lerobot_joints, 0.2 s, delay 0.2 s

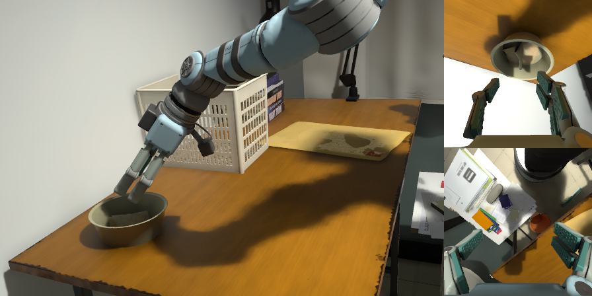R joints 33 0 80 0 -113 0, 454 -212 150, 0 0 -100, 0 100 0, 120. L joints -1 53 62 24 -43 65, 339 682 106, 34 55 -76, -91 39 -13, 71. Torso joints 426. Camera -419 757 395, 90 -29 -32, -33 -94 -10
{"right_j1.pos": 33.1, "right_j2.pos": 0.0, "right_j3.pos": 79.6, "right_j4.pos": 0.0, "right_j5.pos": -112.8, "right_j6.pos": 0.0, "right_grip.pos": 100, "left_j1.pos": -1.2, "left_j2.pos": 53.1, "left_j3.pos": 62.0, "left_j4.pos": 24.1, "left_j5.pos": -42.5, "left_j6.pos": 65.0, "left_grip.pos": 59, "t1.pos": 426.0}

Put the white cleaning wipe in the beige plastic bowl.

{"right_j1.pos": 33.1, "right_j2.pos": 0.0, "right_j3.pos": 79.6, "right_j4.pos": -0.1, "right_j5.pos": -112.7, "right_j6.pos": 0.0, "right_grip.pos": 100, "left_j1.pos": -12.3, "left_j2.pos": 65.0, "left_j3.pos": 77.1, "left_j4.pos": 31.1, "left_j5.pos": -48.5, "left_j6.pos": 76.1, "left_grip.pos": 75, "t1.pos": 426.0}
